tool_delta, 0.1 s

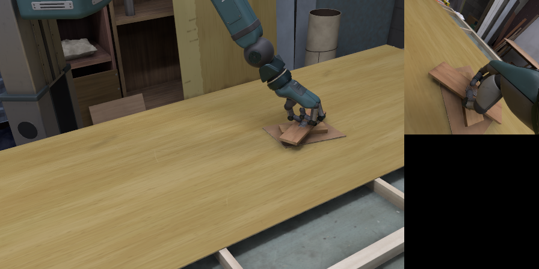R 252 547 948, 11 99 11, 83 -3 -56, 7, tips 18 30 106, 19 59 108, 6 44 66. Camera 602, -2 51 86, 100 4 0

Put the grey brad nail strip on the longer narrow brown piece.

R500500500500500500496t500501499i501496498m500500499
